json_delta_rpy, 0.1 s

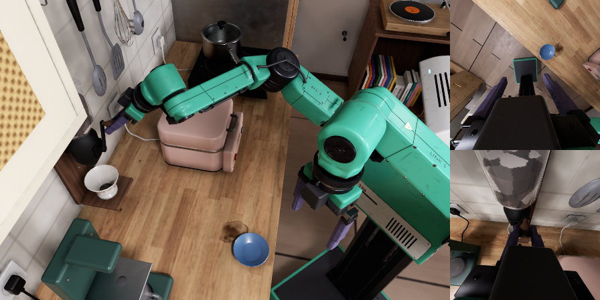R 586 -533 328, 52 -49 -70, -70 -71 -2, 24. L 387 -23 403, 0 0 -100, 0 -100 0, 80. Camera 684 138 949, -36 -54 -76, -84 55 0

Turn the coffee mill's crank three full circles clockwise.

{"right": {"position": {"x": -7.5, "y": -7.7, "z": -20.9}, "grip": 0.25}, "left": {"position": {"x": 1.1, "y": 0.4, "z": -0.3}}}
